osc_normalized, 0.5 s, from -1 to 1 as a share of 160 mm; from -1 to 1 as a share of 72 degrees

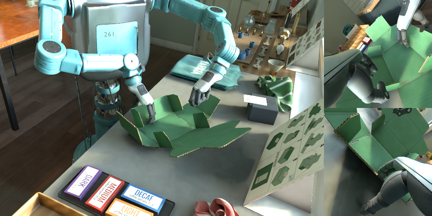R 438 -33 21, -9 -2 -100, 97 21 -10, 85, tips 15 -5 125, 21 98 125, 4 91 125. L 586 124 113, -1 0 -100, -26 97 0, 18, tips 17 -24 106, 17 -70 107, 6 -43 74. Base. Camera 1247 -520 688, -68 49 -55, 54 84 8

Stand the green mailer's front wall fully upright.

[0.000, 0.000, 0.000, 0.000, 0.000, 0.000, -0.77, 0.000, 0.000, 0.000, -0.001, 0.009, 0.002, -0.001, 0.053, 0.009, 0.019, -0.003, 0.005, -0.002, -0.002, -0.015, 0.64, 0.000, 0.000, 0.000, 0.000, 0.000, 0.000, 0.000, 0.000, 0.000, 0.000, 0.000, 0.000]
